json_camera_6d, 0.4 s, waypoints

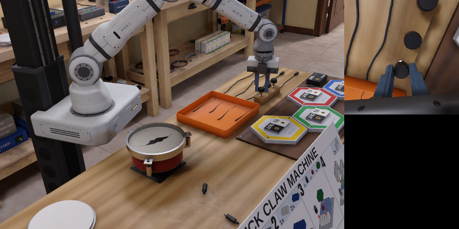R 339 -99 1420, 5 87 48, 95 10 -29, 24. Base. Camera 673, -5 -88 -48
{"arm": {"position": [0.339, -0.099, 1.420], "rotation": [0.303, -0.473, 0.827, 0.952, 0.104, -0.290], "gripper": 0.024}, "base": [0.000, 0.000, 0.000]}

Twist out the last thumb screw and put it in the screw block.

{"arm": {"position": [0.340, -0.097, 1.421], "rotation": [0.304, -0.472, 0.828, 0.951, 0.106, -0.289], "gripper": 0.039}, "base": [0.000, 0.000, 0.000]}
